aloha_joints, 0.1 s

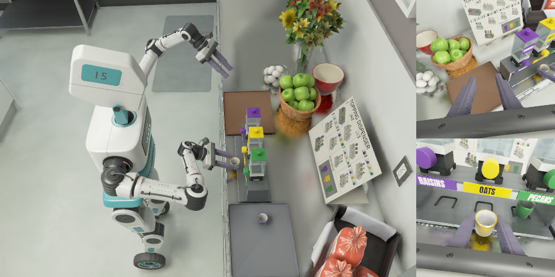R joints 81 12 -109 113 13 -96 110, 526 -2 967, 89 0 -45, 0 -100 0, 46. L joints 89 78 -49 111 94 -82 14, 499 338 1241, 67 -27 -69, -37 -93 0, 45. Torso joints 399. Base. Camera 442 -866 2283, -3 61 -79, 100 0 -4
[1.558, 1.354, -0.858, 1.938, 1.647, -1.439, 0.241, 0.35, 1.413, 0.204, -1.900, 1.973, 0.234, -1.676, 1.925, 0.36, 0.399, 0.000, 0.000, 0.000]

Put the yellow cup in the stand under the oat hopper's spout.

[1.557, 1.355, -0.858, 1.938, 1.649, -1.437, 0.240, 0.35, 1.410, 0.198, -1.897, 1.961, 0.231, -1.664, 1.920, 0.34, 0.399, 0.000, 0.000, 0.000]
